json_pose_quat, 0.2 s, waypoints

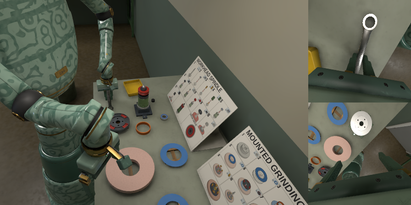R 469 -238 279, 0 0 -100, 0 -100 0, 110. L 124 293 12, -1 0 -100, -78 -62 1, 19. Base. Camera 684 -469 811, -25 70 -67, 92 39 6
{"right": {"position": [0.469, -0.238, 0.279], "rotation": [0.000, -1.000, 0.000, 0.000], "gripper": 0.110}, "left": {"position": [0.124, 0.293, 0.012], "rotation": [0.001, 0.900, -0.436, -0.006], "gripper": 0.019}, "base": [0.000, 0.000, 0.000]}

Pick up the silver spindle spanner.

{"right": {"position": [0.469, -0.239, 0.278]}, "left": {"position": [0.124, 0.293, 0.072], "rotation": [0.001, 0.898, -0.440, -0.005], "gripper": 0.000}}
